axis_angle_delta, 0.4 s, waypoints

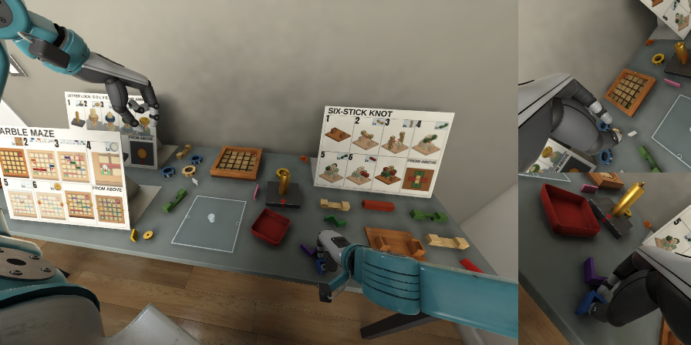R 421 -23 22, 0 0 -100, 86 51 0, 6, tips 15 31 124, 16 62 126, 6 44 74. L 381 423 328, 0 0 -100, -100 0 0, 6, tips 15 -31 124, 16 -62 125, 6 -44 74. Base. Head 27 41. Camera 171 38 501, 67 34 -66, 45 -89 0

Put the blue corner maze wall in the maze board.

right position: 0.0 0.0 0.0; gripper: 0.0; thumb: -0.1 0.8 0.0; index: 0.1 -0.9 0.0; middle: 0.0 -0.1 0.0
left gripper: 0.7; thumb: 0.0 0.1 0.0; index: 0.0 0.0 -0.1; middle: 0.0 0.0 0.0
